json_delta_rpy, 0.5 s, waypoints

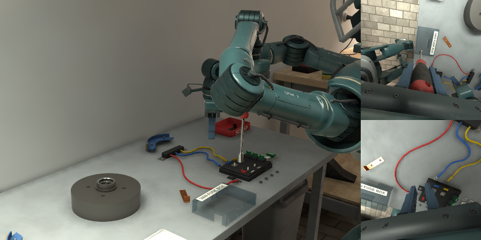R 479 103 143, -1 0 -100, 55 -84 0, 20. L 291 244 311, 0 0 -100, 99 -12 0, 34. Base. Camera -286 1294 652, 57 -76 -31, -80 -60 2

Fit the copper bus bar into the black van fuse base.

{"right": {"position": {"x": -0.1, "y": 0.0, "z": 0.1}}, "left": {"position": {"x": -0.2, "y": 0.0, "z": 0.5}, "grip": 0.00}, "base": {"forward": 3.7, "left": 24.3, "turn_left": 8.2}}
